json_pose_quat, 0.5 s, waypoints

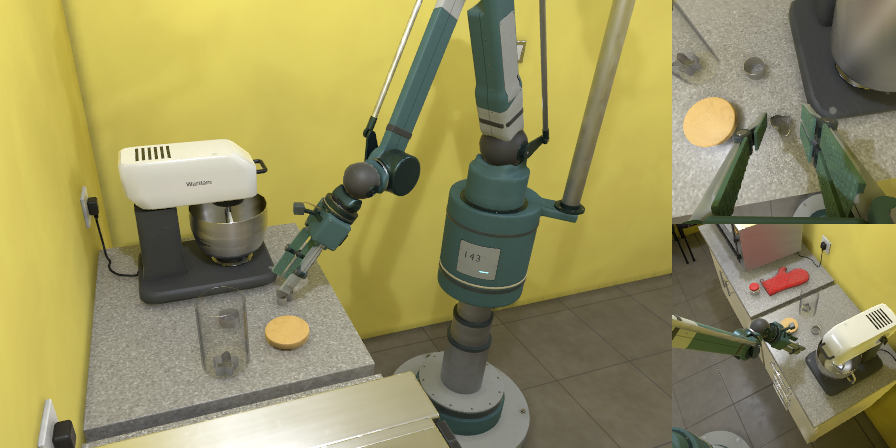R 681 -365 937, 33 -46 -82, -81 -58 0, 58. Camera 1607 200 1680, -79 -38 -48, -44 90 3
{"arm": {"position": [0.681, -0.365, 0.937], "rotation": [0.136, 0.849, -0.437, 0.265], "gripper": 0.058}}

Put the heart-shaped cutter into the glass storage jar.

{"arm": {"position": [0.673, -0.374, 0.919], "rotation": [0.137, 0.848, -0.439, 0.263], "gripper": 0.013}}
